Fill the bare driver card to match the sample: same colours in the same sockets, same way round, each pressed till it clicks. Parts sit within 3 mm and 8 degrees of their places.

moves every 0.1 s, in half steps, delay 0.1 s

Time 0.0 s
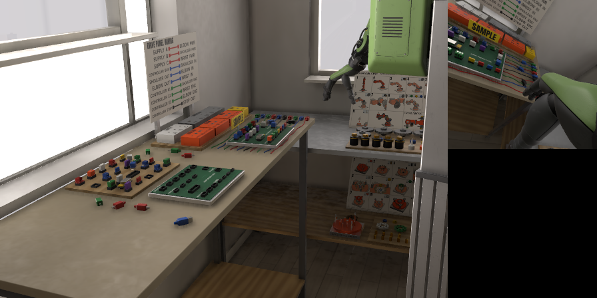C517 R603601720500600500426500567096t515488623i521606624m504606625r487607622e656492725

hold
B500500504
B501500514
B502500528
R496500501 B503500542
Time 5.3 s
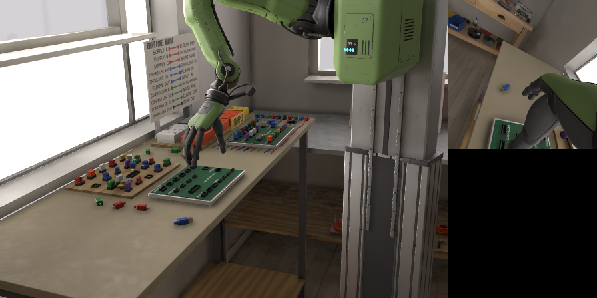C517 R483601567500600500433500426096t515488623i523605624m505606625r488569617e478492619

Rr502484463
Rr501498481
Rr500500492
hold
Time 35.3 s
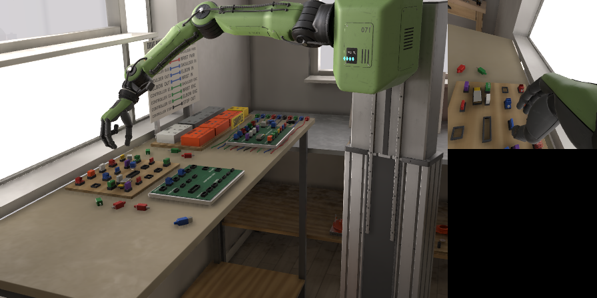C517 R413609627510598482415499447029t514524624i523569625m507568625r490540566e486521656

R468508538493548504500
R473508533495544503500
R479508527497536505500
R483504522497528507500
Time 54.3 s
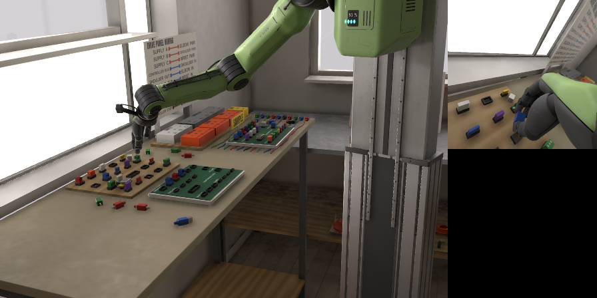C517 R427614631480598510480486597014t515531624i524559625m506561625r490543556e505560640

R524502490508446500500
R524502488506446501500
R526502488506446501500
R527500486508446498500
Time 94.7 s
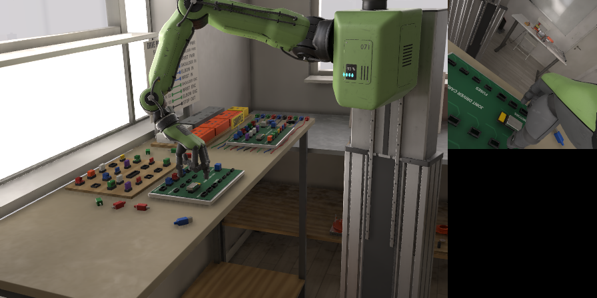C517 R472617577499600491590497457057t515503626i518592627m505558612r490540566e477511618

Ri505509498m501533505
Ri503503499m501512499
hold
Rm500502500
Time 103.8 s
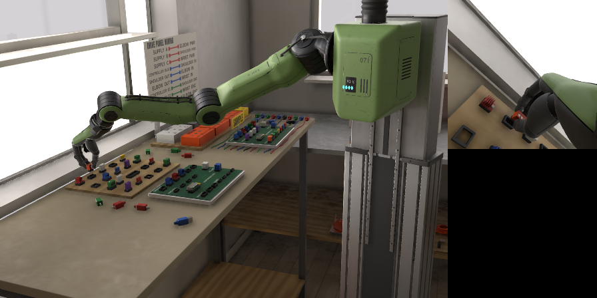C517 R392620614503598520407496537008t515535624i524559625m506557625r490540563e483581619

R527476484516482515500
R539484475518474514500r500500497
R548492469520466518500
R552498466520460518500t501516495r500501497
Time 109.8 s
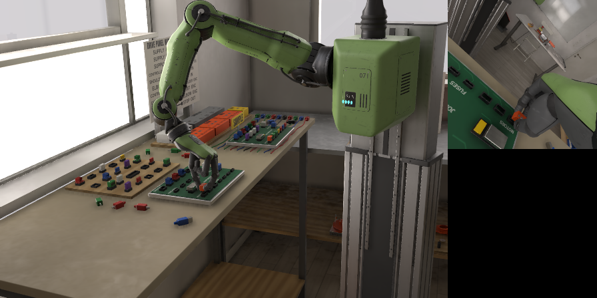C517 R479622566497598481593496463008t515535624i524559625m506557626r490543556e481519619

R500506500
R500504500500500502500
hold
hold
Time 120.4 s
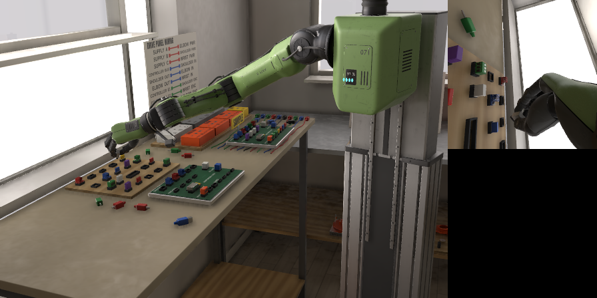C517 R415612615455570556413481454004t515537624i524557625m506555625r490543556e500576659

R524508470522452499500
R520510469520452498500
R515512468520450496500
R512512462518448496500
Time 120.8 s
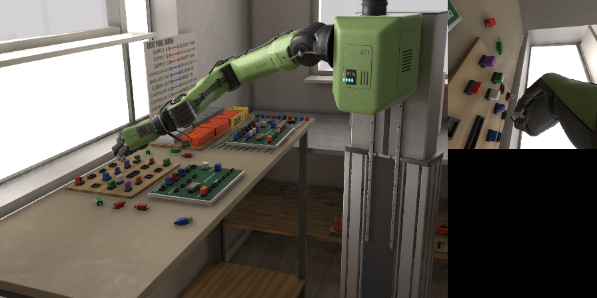C517 R419613609437561548434491425004t515537624i524557625m506555625r490543556e500564666

R509508459513448495500
R504502454509450494500
R500496453505450493500
R500496455502450491500
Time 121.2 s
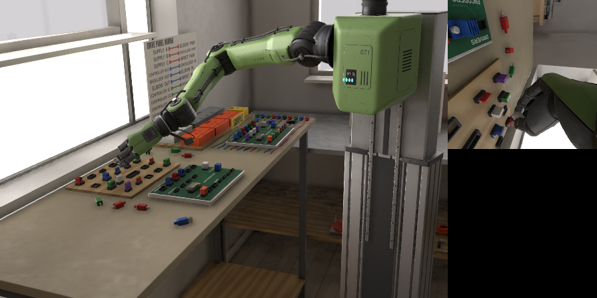C517 R420614599424559529466501406004t515537624i524557625m506555625r490543556e496551666

R505498458500452490500
R510500463497456488500
R513500468495458487500
R519500475495458485500
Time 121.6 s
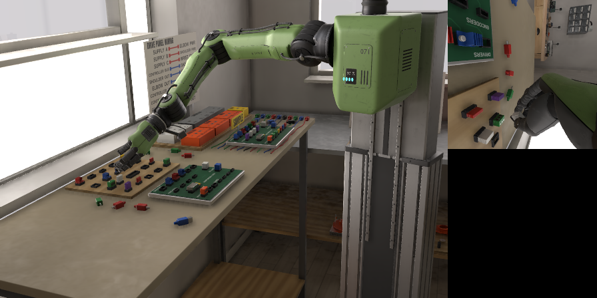C517 R421614590423564503499503400004t515537624i524557625m506555625r490543556e492542663

R525500482495460485500
R530500487494460483500
R536500494496460480500
R541502501496460480500
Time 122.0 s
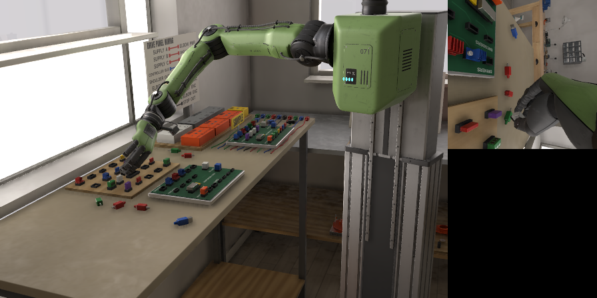C517 R426614584433571479528498404004t515537624i524557625m506555625r490543556e490538661

R549500507497460478500
R556500512497460478500
R561498517499458478500
R568498519503456479500
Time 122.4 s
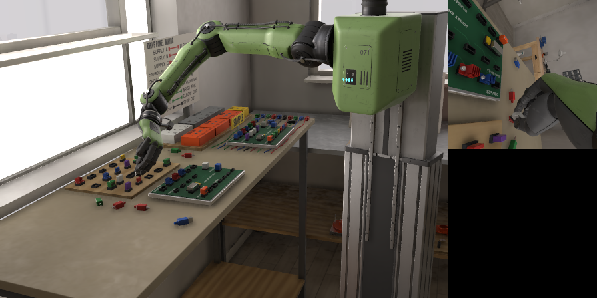C517 R436615585453579460553489416004t515537624i524557625m506555625r490543556e489535659

R571496517505452478500
R576500509510450481500
R574504500515452484500
R568504485517456492500
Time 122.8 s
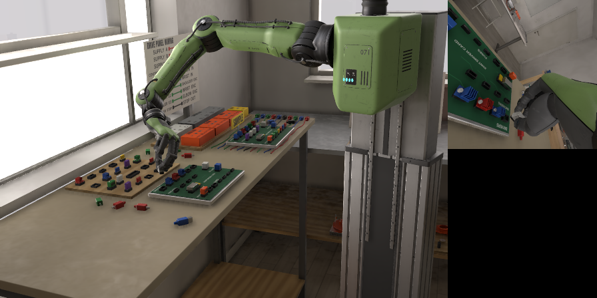C517 R452615588480585452576482437004t515537624i524557625m506555625r490543556e485530653

R556508477518462498500
R538518479519472504500
R520526487518482508500
R509524494512490510500
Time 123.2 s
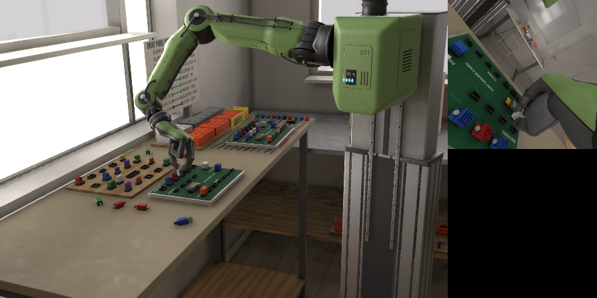C517 R463618585495591460590486458004t515537624i524557625m506555625r490543556e480523640

R502516500508494506500
R500506500
Rt501515494i498492497
hold
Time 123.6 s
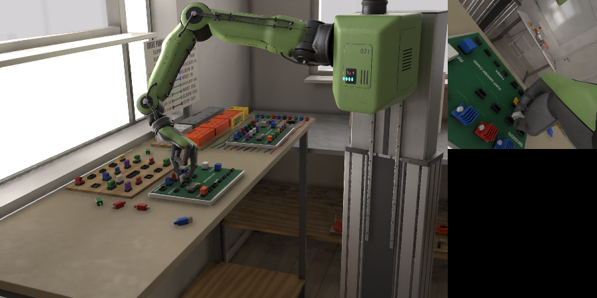C517 R464621584493593465592493462004t515537624i524557625m506555625r490543556e478521634

hold
R496502501500494502500
R494502501501490504500
R496504499501492504500
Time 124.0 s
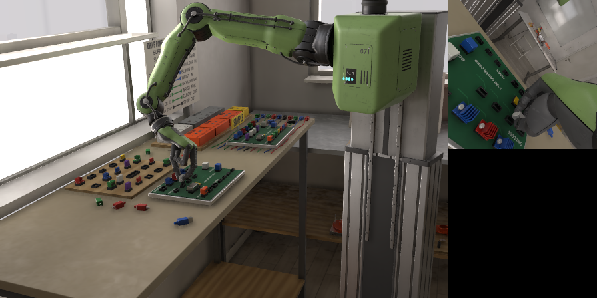C517 R464622584492593465593494464004t515537624i523557625m506555625r490543556e478521634

R500504498
R502506500500500502500
R500508500
R500506500500500502500
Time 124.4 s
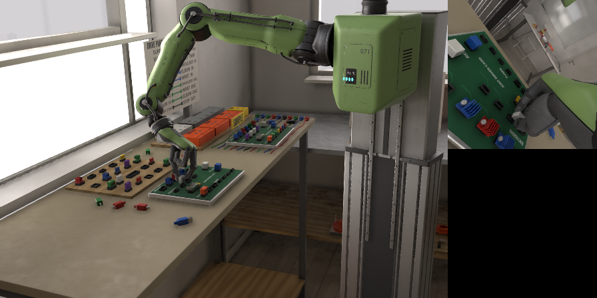C517 R464622584491593466594496466004t515537624i523557625m506555625r490543556e478520632

hold
hold
hold
R498510502500502502500t502518494i499492497
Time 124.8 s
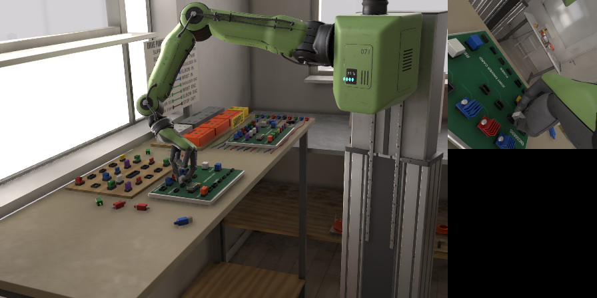C517 R464623584491593466594497466004t515537624i523557625m506555625r490543556e478521632

R498516502501502504500t502520492i498491496m500491495
R498520502501502506500i498490496
R498522502503500505500t503521492i499491497m499490496
R498522502
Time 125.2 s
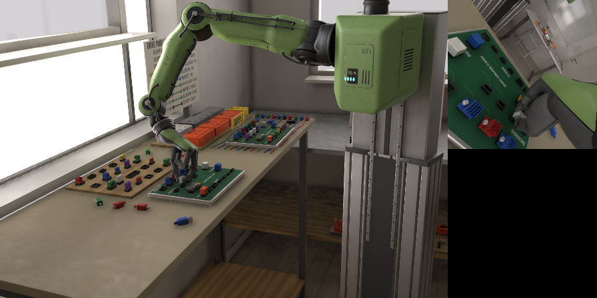C517 R464624584488593466594500466003t514537623i523556624m507555623r490543556e478521632

hold
hold
hold
R498506502500502500500t502516495i498493498m500492497
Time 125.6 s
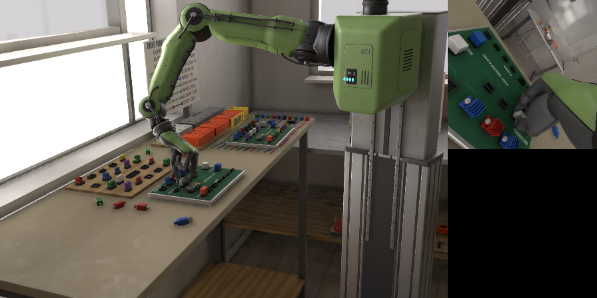C517 R464625584488593467594500466003t514538623i524557625m505555624r490543556e478521631

R500504500t501506498i499498499m500497499
R500504500500500498500t500499500i500501500m500501500
Rt500498500i501502500m500502500
Rt500497500i501503500m500503500
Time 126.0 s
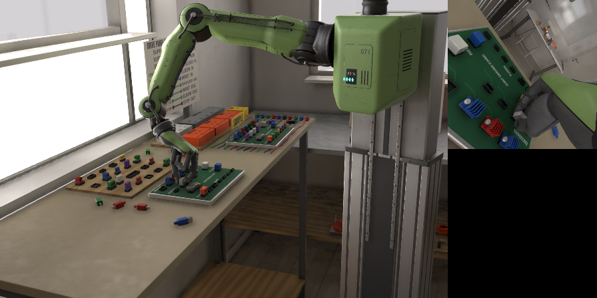C517 R464625584488593466594500466006t514536624i523558625m506557625r490543556e478521632

Ri500503500m500503500
Rt500498500
Rm500502500r500499502
Rm500502500
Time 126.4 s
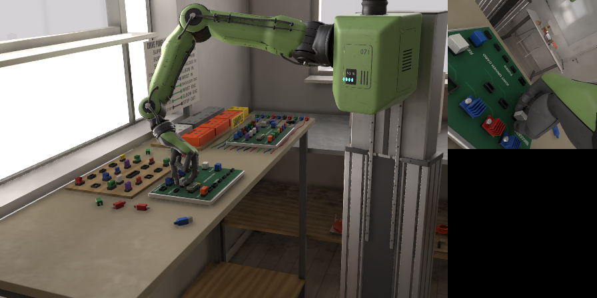C517 R464625584488593466594500466012t514533624i524561625m506560625r490543556e478521632

hold
hold
R500496500
R500488500m500502501e500488500
R500474500r500500501e500474500
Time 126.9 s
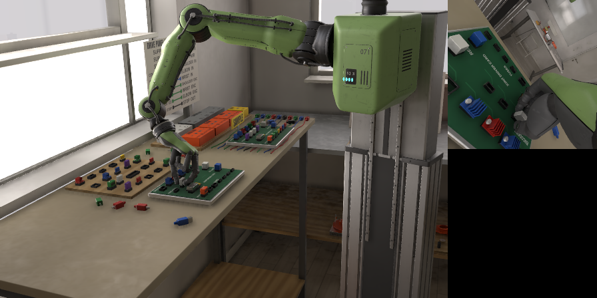C517 R464625584488593466594499466013t514533624i524561625m506561625r490542558e478521632

R502460502t501499500r500499504e500460500
R502450502t501498500i500501500r500499506e500454502
R502440502m501501500r500499505e500450502
R502442500r500500504e500452502
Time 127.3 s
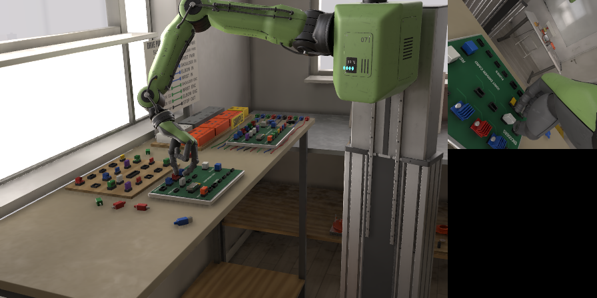C517 R464616584489593466594499466015t515532624i524562625m506562625r490541563e478514632

R502450502e500454500
R502450502e500454500
R502448502e500454500
R502448502e500454500
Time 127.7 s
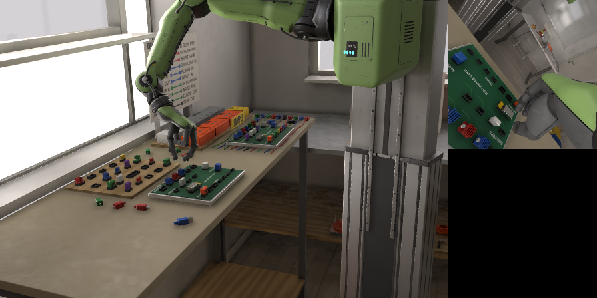C517 R464606584489593466594498466016t515531624i524562625m507563625r490541565e478504632

R503450503t500500501e500454500
R503450503e500454500
R502450502e500454500
R502452502e500454500
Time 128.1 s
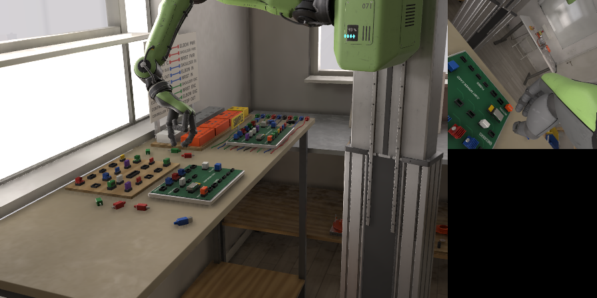C517 R464596584489593466594498466016t515531625i524562625m507563625r490541565e478494632

R502460502e500456500
R502474502e500466500
R502488502
hold
